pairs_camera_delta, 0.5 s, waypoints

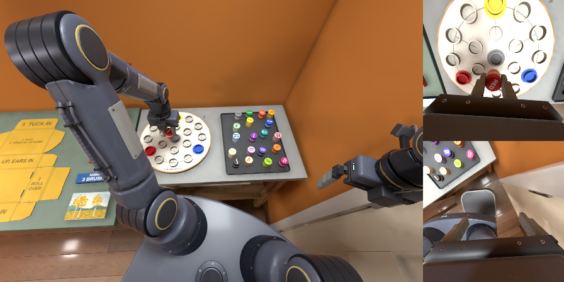R 321 123 413, 0 53 85, 93 32 -20, 110. L -180 -36 756, 1 53 85, 100 6 -4, 31. Base. Head 22 58. Camera 729, 0 -53 -85

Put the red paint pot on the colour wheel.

R: position x=+0 y=+0 z=+0 rotation rx=+0.1 ry=+0.0 rz=+0.0 | L: position x=-96 y=+47 z=-1 rotation rx=+0.0 ry=-2.6 rz=-3.7 grip=-10 | base forward=+0 left=+0 turn_left=+0.0 | head pan=-0.1 tilt=+0.0
